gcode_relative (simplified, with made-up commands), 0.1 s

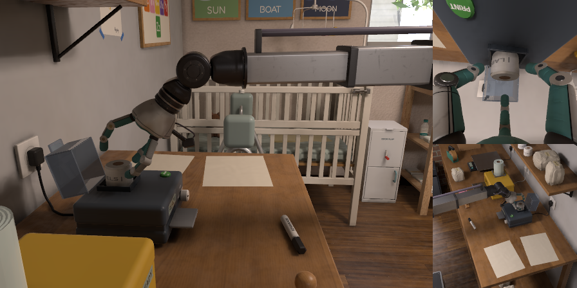R 985 107 152, 63 7 -77, 26 92 29, 80, tips 0 -48 147, 42 24 146, -41 24 147. Camera 722 811 408, 8 -95 -30, -100 -8 -1

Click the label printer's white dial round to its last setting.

G91 G1 X-20.3 Y-3.7 Z4.5 A-2.5 B-1.7 C1.7 S68.9
M100 (thumb) 0.0 3.6 0.0
M100 (index) -3.5 -2.0 0.0
M100 (middle) 3.0 -1.5 0.0
